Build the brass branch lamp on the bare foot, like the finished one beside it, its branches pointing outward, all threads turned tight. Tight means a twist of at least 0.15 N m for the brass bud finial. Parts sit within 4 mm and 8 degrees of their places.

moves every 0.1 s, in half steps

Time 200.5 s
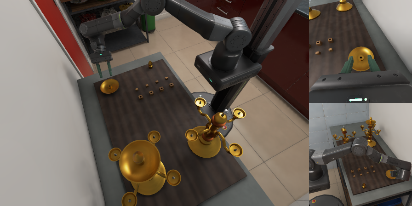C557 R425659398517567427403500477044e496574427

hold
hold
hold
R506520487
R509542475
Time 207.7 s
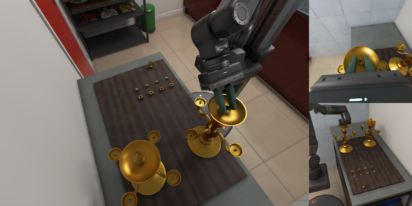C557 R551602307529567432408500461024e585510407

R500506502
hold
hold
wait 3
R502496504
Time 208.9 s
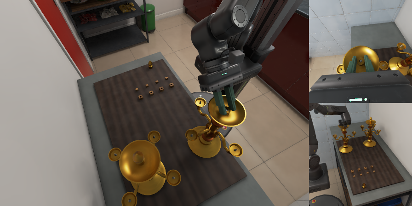C557 R551603307529567432408500461024e584510406

R500518504
R500516502500500500516
hold
R500500502
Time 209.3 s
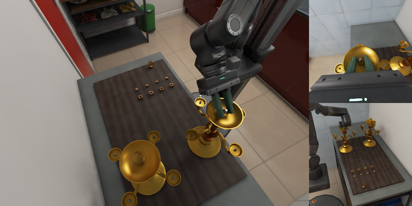C557 R551607307529567432408500461024e583511404

hold
hold
hold
hold
hold
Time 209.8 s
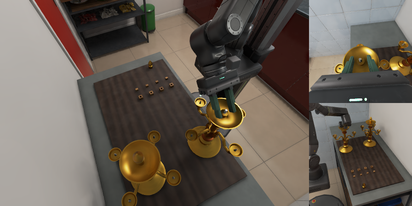C557 R551607307529567432408500461040e583511404

R494482519
R485468540
R476472564504494502500
R466490579508490503507
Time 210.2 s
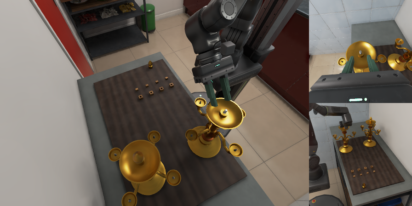C557 R547602317530568434409500458040e585510410

R457516589513486506500
R452538599517480508500
R451550603519476510500
R451554605519476512500
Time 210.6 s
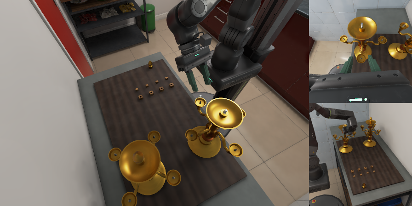C557 R536610339534578447416500445047e582510411

R451554605519478512500
R451554603517478512500
R449554603516476514500
R449556605518476514500
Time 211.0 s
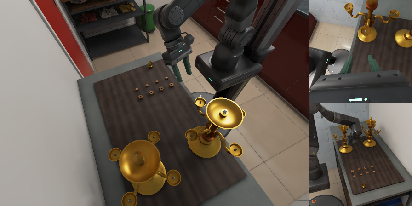C557 R525622361534586463427499432047e574512409

R449554605516476516500
R449554603516478516500
R447554602516478516500
R447552602514476518500
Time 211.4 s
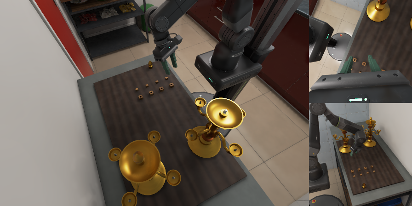C557 R514634383529593478440500420047e564514409

R447552604514476520500
R447552604514476520500
R447552602512478520500
R446552600512478520500
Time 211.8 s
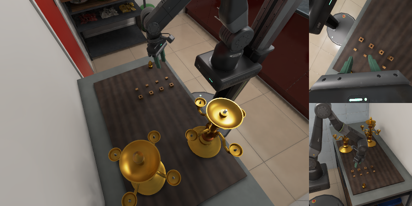C557 R502645406518598490454499411047e554517411

R446552600510476519500
R446550598510476519500
R450546593510478519500
R456542581508482519500
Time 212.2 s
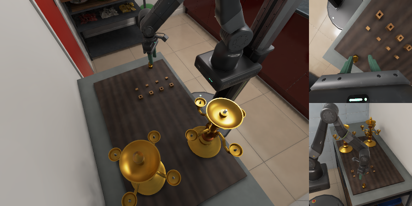C557 R490655427506600498469500405047e543522417

R468530561504486515500
R481520538503490508500
R492510517
R498502504
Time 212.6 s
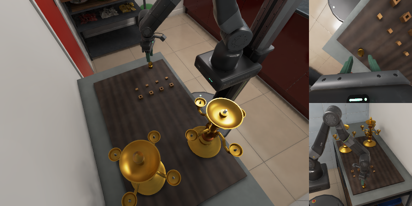C557 R486659434501600500475500403047e538525420

hold
R502498500500500502500
hold
hold
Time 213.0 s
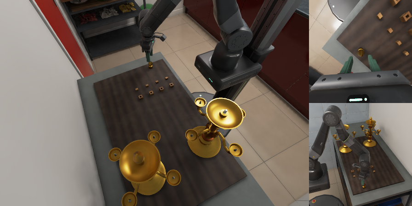C557 R486659434500600500475500403047e538525420

R502500498
hold
R502500498
R504500497
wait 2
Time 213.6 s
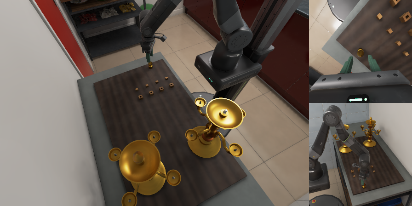C557 R486659433500600500475500403047e538525420

hold
R502526498
R502552498
R500562498
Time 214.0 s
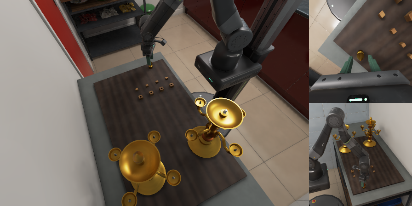C557 R486667433500600500475500403047e534528420

R500556498
R502546500
R502534500
R504518500
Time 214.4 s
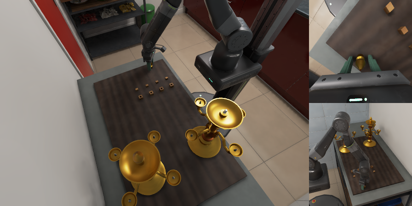C557 R486677433500600500475500403047e525534419

hold
hold
R502498498502500500460
R502498498502500500460
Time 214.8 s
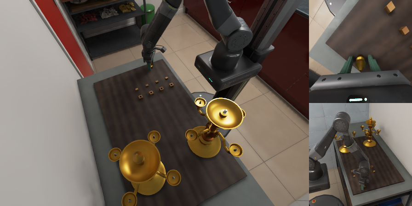C557 R486677433500600500475500403047e525535419

R502498498500500500460
R502498500
hold
hold
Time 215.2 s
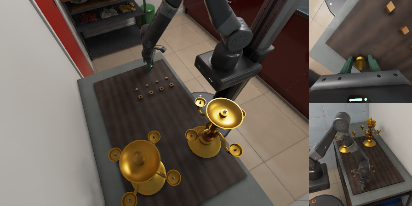C557 R486677433500600500475500403047e525535419

hold
R502500500500500500460
R502500498500500500490
R502500498500500500490
R502500498500500500490
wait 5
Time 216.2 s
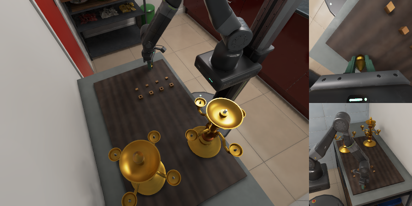C557 R486677433500600500475500403027e525535419

R502480496500498500500
R505458491500494500500
R515446476500486502500
R525444459500474500500
